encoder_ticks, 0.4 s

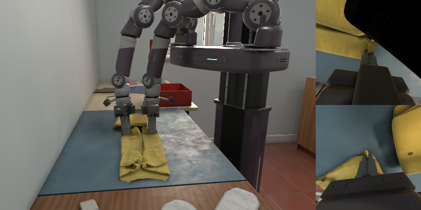R joints 15 32 96 40 31 19 -171, 334 -225 20, -1 18 -98, -80 -59 -10, 5. L joints -65 68 28 69 -7 17 43, 237 -171 20, 2 4 -100, -48 -88 -5, 5. Torso joints 842. Base. Camera 832 660 403, -58 -77 -25, -80 60 1
2218,2409,3135,2498,2399,2264,97,5,1309,2816,2367,2837,1968,2238,2539,5,842,0,0,2048

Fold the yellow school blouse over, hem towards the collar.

2202,2380,3061,2608,2312,2269,190,4,1312,2760,2398,2856,2000,2236,2500,0,849,0,0,2048
